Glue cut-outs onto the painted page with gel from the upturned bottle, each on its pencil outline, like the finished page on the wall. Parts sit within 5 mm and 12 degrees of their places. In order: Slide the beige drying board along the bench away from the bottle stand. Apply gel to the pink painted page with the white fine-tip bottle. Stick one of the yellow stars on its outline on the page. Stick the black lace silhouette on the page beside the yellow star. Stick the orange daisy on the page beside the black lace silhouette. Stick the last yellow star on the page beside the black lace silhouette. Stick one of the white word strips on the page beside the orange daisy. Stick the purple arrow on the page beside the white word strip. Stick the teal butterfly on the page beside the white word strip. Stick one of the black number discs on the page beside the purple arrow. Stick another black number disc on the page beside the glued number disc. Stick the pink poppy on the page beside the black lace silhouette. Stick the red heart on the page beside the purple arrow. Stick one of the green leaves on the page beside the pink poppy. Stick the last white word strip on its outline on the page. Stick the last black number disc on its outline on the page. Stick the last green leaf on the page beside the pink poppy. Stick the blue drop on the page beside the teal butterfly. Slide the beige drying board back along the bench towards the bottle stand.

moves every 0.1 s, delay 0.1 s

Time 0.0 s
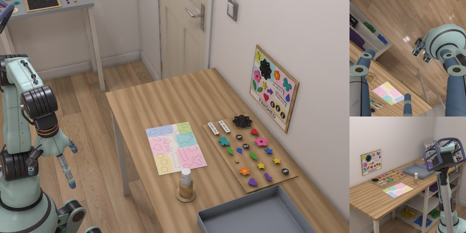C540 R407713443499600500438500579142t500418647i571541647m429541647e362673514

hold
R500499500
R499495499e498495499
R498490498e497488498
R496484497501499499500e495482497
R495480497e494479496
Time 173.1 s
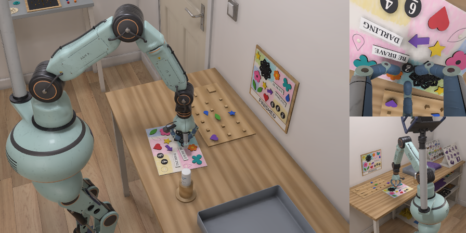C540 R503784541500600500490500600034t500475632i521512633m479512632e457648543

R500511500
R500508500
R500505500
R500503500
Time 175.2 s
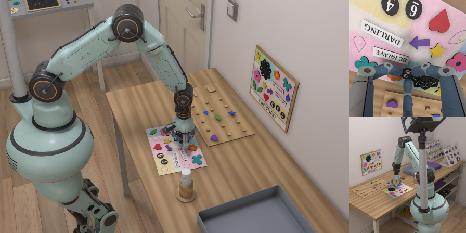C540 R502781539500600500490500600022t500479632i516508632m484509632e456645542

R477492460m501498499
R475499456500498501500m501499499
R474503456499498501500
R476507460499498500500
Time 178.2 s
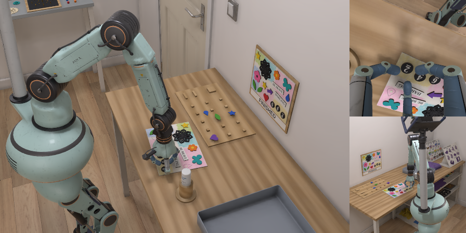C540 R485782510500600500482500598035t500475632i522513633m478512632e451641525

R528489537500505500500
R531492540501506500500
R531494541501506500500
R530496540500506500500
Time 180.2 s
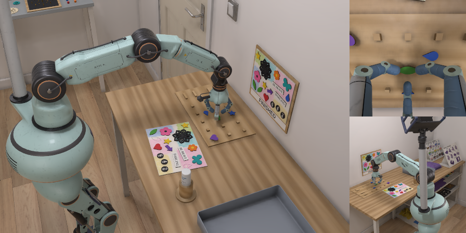C540 R542781583500600499518501598036t500474632i522513633m477513632e467680563

hold
R500505499
R500509499500499500500
R500510500
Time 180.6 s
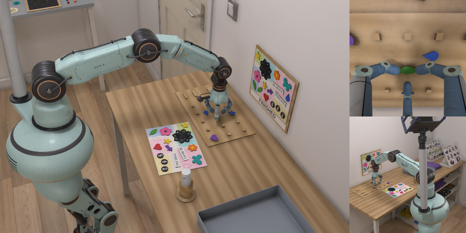C540 R542782582500600500517500598036t500474632i522513633m477513632e468681562

R500508500
R500506500
R500503500
hold
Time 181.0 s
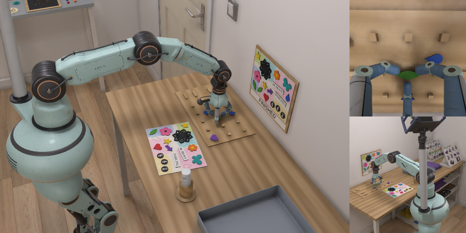C540 R542785582500600500517500599036t500474632i522513633m477513632e468683563

Rt500506500i495497500m505498500
Rt500501500i499499500m502500500
Rt500503499i496498498m504498498
Rt500503500i496497500m504498500
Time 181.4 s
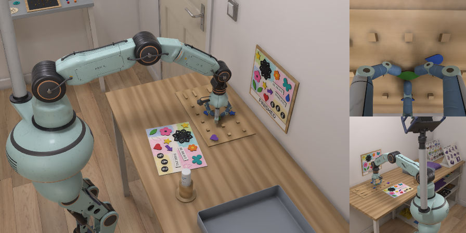C540 R542786582500600500517500599030t500478632i520511633m480512632e468683563

Rt500509501
Rt500503501i497498501m503498501
Rt500498500i499500500m500500501
Rt500499498i497499498m503498498
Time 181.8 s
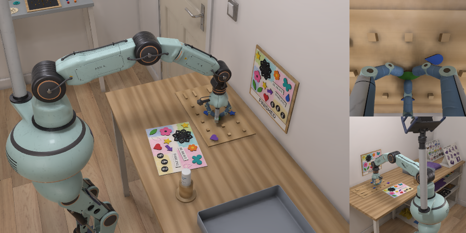C540 R542785582500600500517500599022t500482633i517509633m483511633e468682563

Ri496499497
Ri497499498m503498498
hold
hold
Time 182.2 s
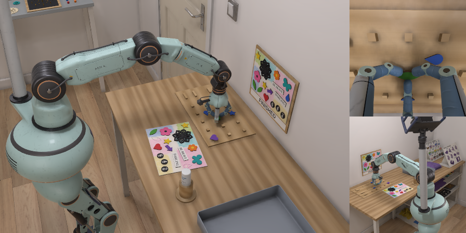C540 R542785582500600500517500599023t500480632i516509632m483510632e468682563

R500495500
R498489499
R489483494500498500500
R477481488500494500500t500502499
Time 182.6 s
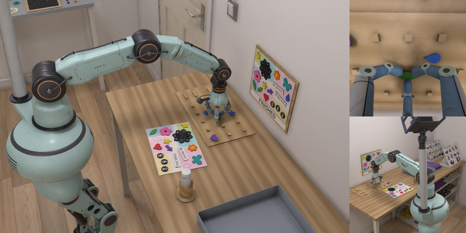C540 R540781582500600500516500599023t500480632i516509632m483510632e467677562

R465484482500490500500i497499499m504498498
R456490478500486500500
R453495477500484500500
R453498477500483501500
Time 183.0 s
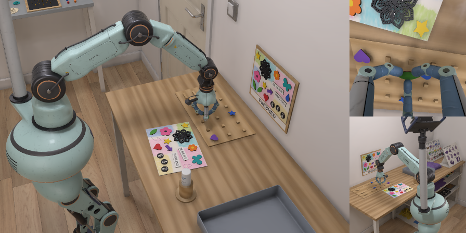C540 R523776573501600500496500600022t500481632i516508632m483510632e459656559

R454500478499482501500m504497497
R455501478499482501500
R455501478499482501500
R454502477500482501500
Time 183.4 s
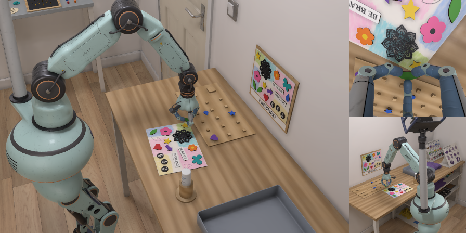C540 R502777564501600500469500595022t500481632i516508632m483510632e452644555

R453504477500483501500
R453505477499484501500
R456507478499486500500
R461510481500489500500
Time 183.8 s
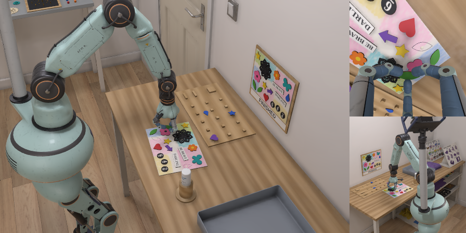C540 R482779554501600500447500585022t500481632i516508632m483510632e447637551

R470514485500494501500
R481515490499498501500
R491510495
hold
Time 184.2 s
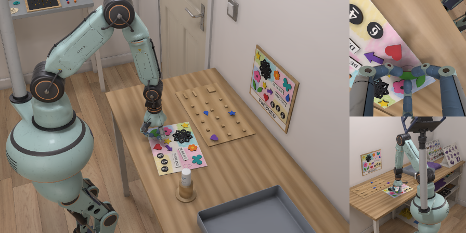C540 R473784550500600500443500582022t500481632i516508632m483510632e449638550

hold
hold
R500505501500499500500
R500509501500497500500
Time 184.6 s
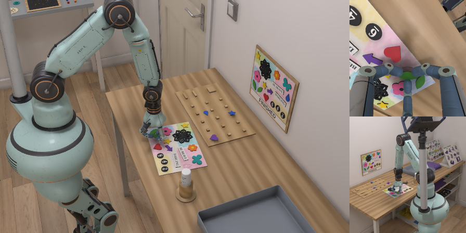C540 R473785550500600500442500582022t500481632i516508632m483510632e449639550

R501509501
R501506500i498500499m504498498
R500503500t500501500i499500500m501499500
Rt500499500i501501500m499501500
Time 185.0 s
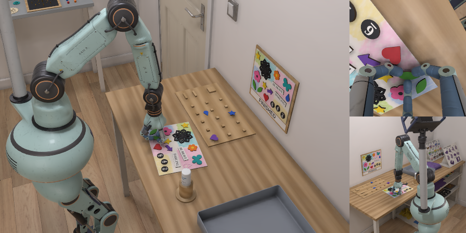C540 R473788550500600500441500580022t500481632i516508632m483510632e451641551

Rt500497500i503502500m497502500
hold
Ri503502500m498501500
hold
